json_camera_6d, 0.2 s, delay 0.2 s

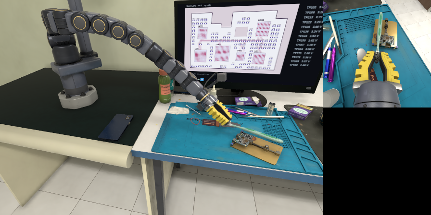R 207 35 616, 67 72 -18, -62 41 -67, 5. Camera 395, -5 -87 -50
{"arm": {"position": [0.207, 0.035, 0.616], "rotation": [0.405, -0.559, -0.724, -0.622, 0.412, -0.666], "gripper": 0.005}}

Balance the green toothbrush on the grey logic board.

{"arm": {"position": [0.200, 0.047, 0.623], "rotation": [0.405, -0.558, -0.724, -0.627, 0.407, -0.664], "gripper": 0.000}}
